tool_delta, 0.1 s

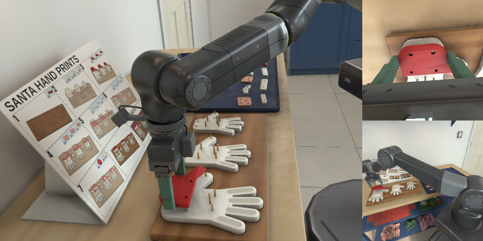R -56 427 560, 0 100 0, 20 0 98, 86. Base. Camera 497, -5 46 89, 99 10 0

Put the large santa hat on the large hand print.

R501500509500500500496 B500500500
